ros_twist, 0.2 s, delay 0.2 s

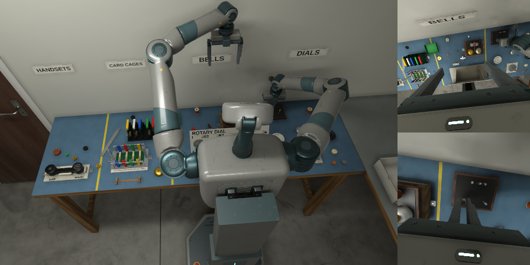R 675 -335 73, 9 1 -100, -1 -100 -1, 15. L 625 -13 522, 0 0 -100, 0 -100 0, 128. Base. Camera -429 167 1421, 58 -2 -81, -7 -100 -2

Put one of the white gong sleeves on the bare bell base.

right_twist: {linear: {x: 0.000, y: -0.001, z: 0.002}, angular: {x: 0.00, y: 0.00, z: 0.00}}
right_gripper: {position: 0.000}
left_twist: {linear: {x: -0.001, y: -0.002, z: 0.000}, angular: {x: 0.00, y: 0.00, z: 0.00}}
left_gripper: {position: 0.128}
cmd_vel: {linear: {x: 0.000, y: 0.000}, angular: {z: 0.00}}
